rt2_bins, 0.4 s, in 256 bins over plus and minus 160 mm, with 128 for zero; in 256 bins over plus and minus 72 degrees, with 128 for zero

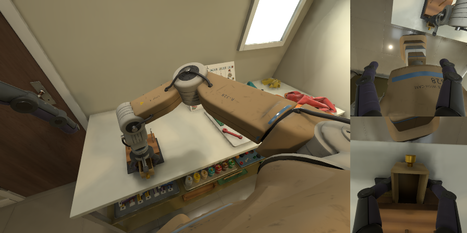R 384 -102 40, 0 0 -100, 26 96 0, 51, tips 0 -34 146, 0 34 146. L 274 75 466, 0 0 -100, 0 -100 0, 126, tips 0 75 146, 0 -74 147. Base. Head -36 42. Camera 88 -49 592, 60 -44 -67, -58 -81 0

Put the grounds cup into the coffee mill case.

0 136 125 127 128 127 128 180 128 128 128 128 128 128 128 128 128 128 128 128 0 128 128 128 128 128 128 128 128 128 128 128
